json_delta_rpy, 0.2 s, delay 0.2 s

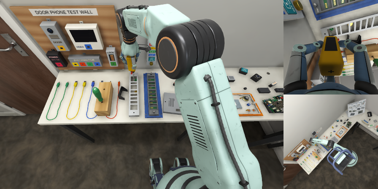R 567 259 164, 4 0 -100, -73 68 -3, 41, tips 0 -29 145, 26 15 145, -23 13 145. Base. Camera 43 209 682, 52 -1 -85, -1 -100 0

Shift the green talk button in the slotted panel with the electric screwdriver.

{"arm": {"position": {"x": -1.7, "y": -0.4, "z": -0.6}, "grip": 0.18}}
